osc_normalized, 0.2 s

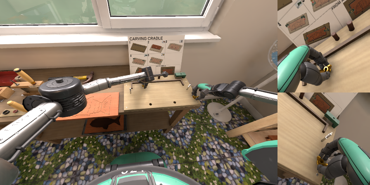R 455 -430 18, 0 0 -100, 100 0 0, 18, tips 15 30 124, 24 64 126, 6 63 125, -10 40 66, -22 39 60. L 586 -105 15, 0 0 -100, -100 -5 0, 10, tips 15 -32 125, 24 -57 126, 6 -57 125, -10 -40 62, -21 -39 56. Base. Head -6 44. Camera 141 -9 511, 61 -8 -79, -10 -99 1

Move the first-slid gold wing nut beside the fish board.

[0.000, 0.000, 0.000, 0.000, 0.000, 0.000, 0.62, 0.000, 0.000, 0.000, 0.000, 0.000, 0.000, 0.000, 0.000, 0.000, 0.000, 0.000, 0.000, 0.000, 0.000, 0.000, 0.001, 0.000, 0.011, 0.000, 0.000, 0.000, 1.00, 0.000, 0.000, 0.000, 0.000, 0.000, 0.000, 0.000, 0.000, 0.000, 0.000, 0.000, 0.000, 0.000, 0.000, 0.000, 0.000, 0.000, 0.000, 0.000, 0.000]
